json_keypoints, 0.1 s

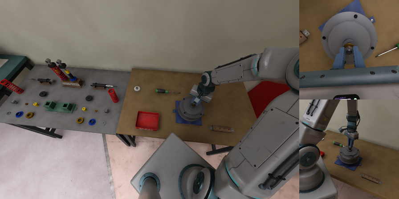R 416 231 158, 0 0 -100, -18 98 0, 18. Base. Head 44 60. Camera -28 196 790, 36 34 -87, 69 -72 0
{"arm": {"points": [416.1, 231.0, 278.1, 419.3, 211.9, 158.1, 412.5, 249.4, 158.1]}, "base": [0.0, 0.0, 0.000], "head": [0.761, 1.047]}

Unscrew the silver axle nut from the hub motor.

{"arm": {"points": [417.1, 230.9, 278.0, 422.8, 223.4, 157.9, 409.6, 238.6, 158.0]}}
